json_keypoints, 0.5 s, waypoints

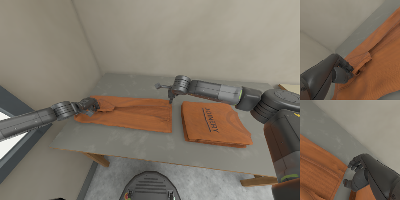R 554 -112 107, 0 0 -100, 100 -7 0, 39, tips 15 20 124, 21 74 125, 4 74 125, -13 73 121, -27 76 109. L 491 369 58, 22 3 -98, -97 14 -21, 0, tips 13 -44 124, 24 -52 126, 4 -49 125, -13 -47 122, -28 -49 109. Base. Head 2 44. Camera 96 4 578, 69 2 -73, 4 -100 0
{"right": {"points": [554.0, -112.3, 226.8, 524.4, -110.1, 106.9, 582.9, -114.5, 106.7], "thumb": [15.0, 20.0, 124.2], "index": [21.1, 73.6, 125.2], "middle": [4.1, 73.6, 125.1], "ring": [-12.5, 73.4, 121.5], "little": [-27.3, 75.9, 109.1]}, "left": {"points": [464.4, 365.2, 174.6, 480.9, 370.6, 55.4, 500.2, 367.8, 59.6], "thumb": [13.3, -44.0, 123.6], "index": [24.1, -52.0, 126.2], "middle": [4.2, -49.1, 124.7], "ring": [-12.8, -47.3, 121.6], "little": [-27.9, -49.1, 109.3]}, "base": [0.0, 0.0, 0.000], "head": [0.035, 0.768]}

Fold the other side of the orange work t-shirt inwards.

{"right": {"points": [554.0, -112.4, 226.8, 524.6, -110.2, 106.9, 582.9, -114.5, 106.7], "thumb": [14.8, 19.6, 124.0], "index": [21.0, 73.7, 125.2], "middle": [4.0, 73.4, 125.4], "ring": [-12.5, 73.4, 121.4], "little": [-27.1, 75.5, 108.9]}, "left": {"points": [467.4, 366.6, 162.0, 480.8, 372.5, 42.4, 500.2, 369.8, 46.2], "thumb": [18.8, -71.8, 109.4], "index": [18.5, -32.0, 117.2], "middle": [4.7, -43.3, 121.5], "ring": [-12.8, -47.2, 121.6], "little": [-27.8, -49.8, 109.3]}, "base": [0.1, 0.0, 0.000], "head": [0.032, 0.769]}
